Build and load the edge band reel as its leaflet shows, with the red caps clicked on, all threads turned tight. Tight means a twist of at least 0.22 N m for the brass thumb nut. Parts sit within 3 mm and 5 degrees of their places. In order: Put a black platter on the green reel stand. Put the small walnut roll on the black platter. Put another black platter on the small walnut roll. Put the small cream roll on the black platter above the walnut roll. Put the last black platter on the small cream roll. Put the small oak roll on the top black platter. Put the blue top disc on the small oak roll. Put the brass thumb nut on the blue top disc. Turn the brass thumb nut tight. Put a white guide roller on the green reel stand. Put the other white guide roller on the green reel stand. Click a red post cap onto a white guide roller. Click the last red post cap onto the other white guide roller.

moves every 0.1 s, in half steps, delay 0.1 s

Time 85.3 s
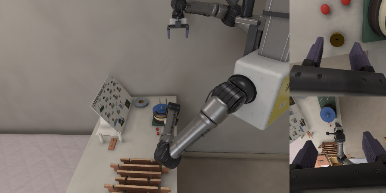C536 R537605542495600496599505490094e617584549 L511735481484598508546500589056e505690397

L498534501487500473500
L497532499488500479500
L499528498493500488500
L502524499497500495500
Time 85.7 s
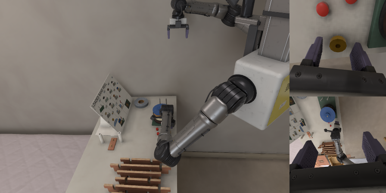C536 R537605542495600496599505490094e617584549 L511742482499600500546500589059e505691400

L502520499
L500514500
hold
L500502500
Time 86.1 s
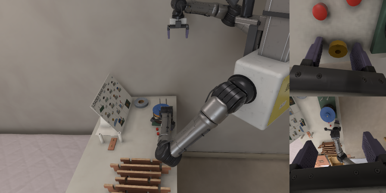C536 R537605542495600496599505490094e617584549 L511745481500600500546500589059e506692400

hold
hold
L500500500500500500461
hold
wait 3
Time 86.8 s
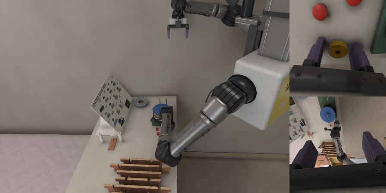C536 R537605542495600496599505490094e617584549 L511745481500600500546500589046e506692400

hold
hold
hold
L500498500
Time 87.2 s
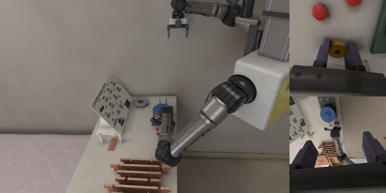C536 R537605542495600496599505490094e617584549 L511745481500600500546500589033e506692400

L500492500500498500500
L498484501500494500500
L497474504500478500500
L498464508500456500500
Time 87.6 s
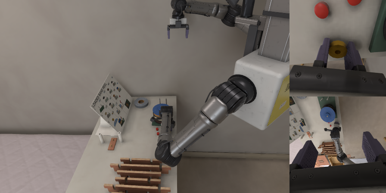C536 R537605542495600496599505490094e617584549 L511743482500600500542500591033e506692400

L500458512500432500500e521518509
L499458514500414500500e531526515
L499460514500402500500e534530520
L497458515500398500500e528526525
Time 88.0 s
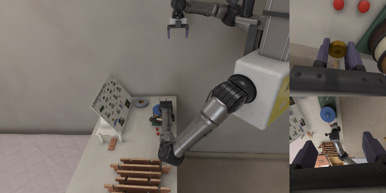C536 R537605542495600496599505490094e617584549 L510734484500600500490500599033e510695402

L495458516500398500500e499502523
L495458516500398500500e467474519
L494456515500398500500e449458515
L496456514500398500500e445452517
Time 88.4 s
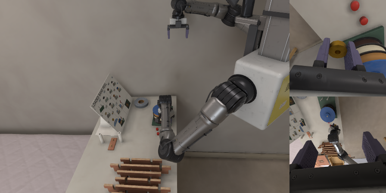C536 R537605542495600496599505490094e617584549 L510724488500600500418499558033e507693407

L497458515499398498500e445448517
L495460516501398497500e453448518
L495462519502398499500e463458521
L496468521500398500500e473466525
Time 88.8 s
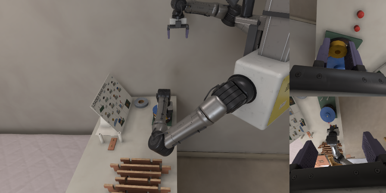C536 R537605542495600496599505490094e617584549 L509715491500600500401500487033e497683411

L495478528500398500500e483476530
L493486536500396500500e493486536
L491494542502398499500e497492539
L492498543502398499500e507504542
